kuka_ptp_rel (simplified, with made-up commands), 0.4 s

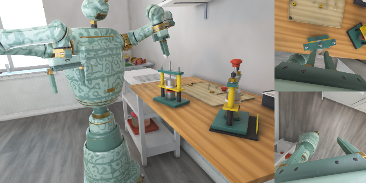R joints 135 81 -119 134 -116 113 -165, 326 -335 1080, 1 0 -100, 0 -100 0, 110. L joints 121 32 -96 105 143 -125 -11, 460 162 1164, 15 21 -97, 81 -58 0, 26. Torso joints 353. Base. Camera 1011 -642 1241, -67 68 -28, 73 68 -7

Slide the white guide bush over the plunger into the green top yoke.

L: PTP_REL {A1 -0.50, A2 0.33, A3 0.06, A4 -0.04, A5 -0.59, A6 0.05, A7 -0.37}
L: GRIP(18.7)
